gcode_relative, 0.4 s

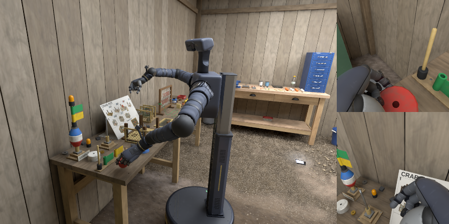R 538 -154 1134, 6 64 -77, 100 -9 0, 22, tips 15 21 125, 15 73 126, 6 44 74, -10 40 66, -22 39 60. L 490 326 831, 47 -35 -81, -60 -80 0, 45, tips 15 -4 125, 15 -85 125, 6 -44 69, -10 -40 62, -21 -40 55. Base. Camera 168 1302 1428, 7 -95 -29, -100 -8 2

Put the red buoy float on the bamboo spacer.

T1 G91 G1 X0.0 Y0.0 Z0.0 A0.0 B0.0 C0.0 S22.0
T2 G91 G1 X30.3 Y-54.9 Z56.1 A0.0 B-0.1 C1.8 S30.1
T2 M100 (middle) 0.0 -0.1 -4.4
T2 M100 (ring) 0.2 -0.9 -3.9
T2 M100 (little) -0.7 0.1 -2.3
